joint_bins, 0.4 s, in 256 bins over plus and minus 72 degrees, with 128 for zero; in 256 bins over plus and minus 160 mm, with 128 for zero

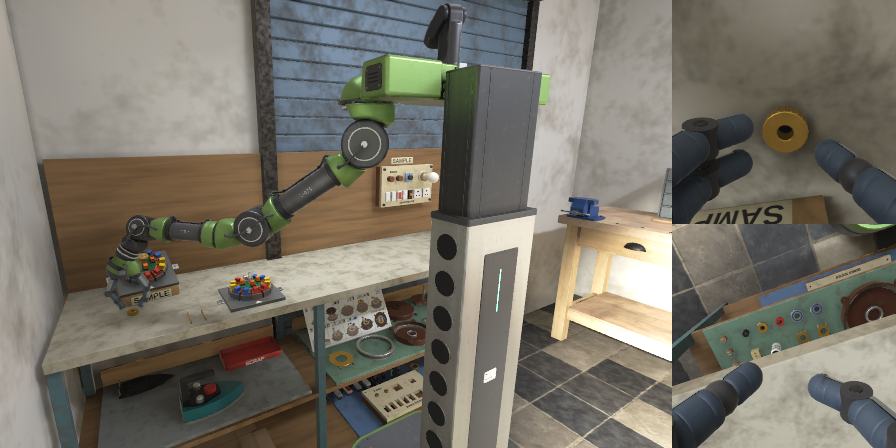R joints 43 -7 138 -35 -106 -137, 267 -477 99, 0 0 -100, 24 97 0, 66, tips 0 -21 146, 12 104 128, -12 21 147. L joints 53 48 45 -20 -61 -146, 485 800 38, 0 -4 -100, 15 99 -4, 35, tips 0 27 145, 12 -26 146, -12 -25 147. Torso joints 581. Base. Camera -701 752 519, 85 -48 -23, -49 -87 -1

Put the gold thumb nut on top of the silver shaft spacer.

128 128 128 128 128 128 133 128 128 128 128 128 128 128 128 128 128 129 121 127 133 130 71 128 128 128 128 128 128 128 128 128 128 128 128 128
